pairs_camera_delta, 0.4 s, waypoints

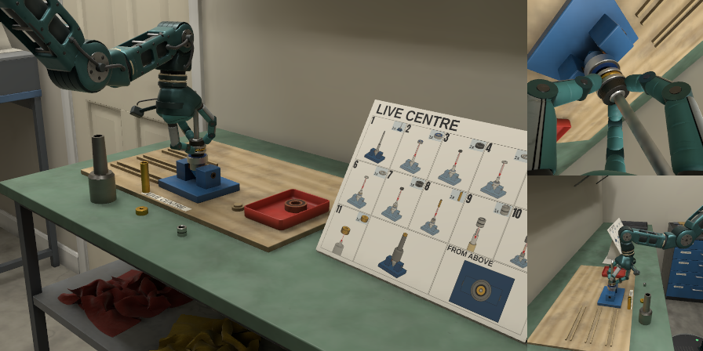R -151 -77 1551, 27 67 70, 42 -73 54, 29, tips 0 -25 150, 18 10 151, -19 11 152. Camera 552, -1 -95 -32

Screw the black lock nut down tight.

position x=+0 y=+0 z=+0 rotation rx=+2.2 ry=+20.8 rz=+5.9 grip=+2 thumb thumb_x=-1 thumb_y=+28 thumb_z=-14 index index_x=-51 index_y=-22 index_z=-58 middle middle_x=+51 middle_y=-23 middle_z=-61
